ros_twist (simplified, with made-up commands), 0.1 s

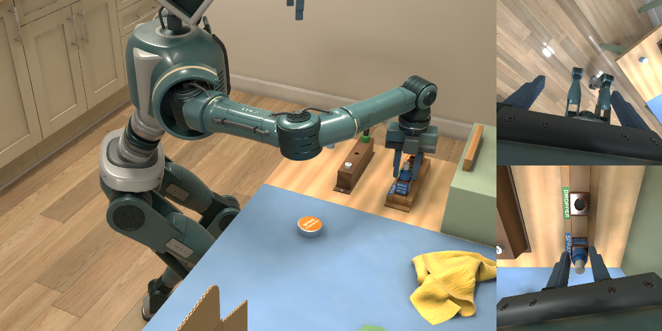R 534 -367 881, 0 -1 -100, 93 -36 0, 31. L 377 177 1100, 0 0 -100, 0 -100 0, 110. Base. Camera -10 -1495 1687, 13 83 -55, 99 -15 0

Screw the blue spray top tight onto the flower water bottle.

right_twist: {linear: {x: 0.000, y: 0.000, z: 0.000}, angular: {x: 0.00, y: 0.00, z: 0.00}}
right_gripper: {position: 0.034}
left_twist: {linear: {x: 0.000, y: 0.000, z: 0.000}, angular: {x: 0.00, y: 0.00, z: 0.00}}
left_gripper: {position: 0.110}
cmd_vel: {linear: {x: 0.000, y: 0.000}, angular: {z: 0.00}}
